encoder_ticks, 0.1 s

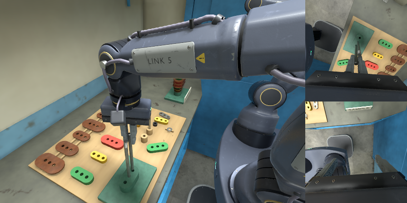R joints -3 -30 -3 113 -22 97 -2, 199 -320 289, 0 0 -100, 0 -100 0, 110. L joints -3 13 3 96 -21 75 -59, 429 248 205, 0 0 -100, 94 33 0, 9. Torso joints 500. Base. Camera 250 502 534, 34 -76 -56, -91 -42 2
2011,1701,2019,3332,1803,3157,2028,110,2013,2195,2078,3139,1805,2897,1380,9,500,0,0,2048

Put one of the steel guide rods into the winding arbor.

2011,1701,2019,3332,1803,3157,2028,110,2014,2196,2077,3145,1805,2889,1381,0,500,0,0,2048
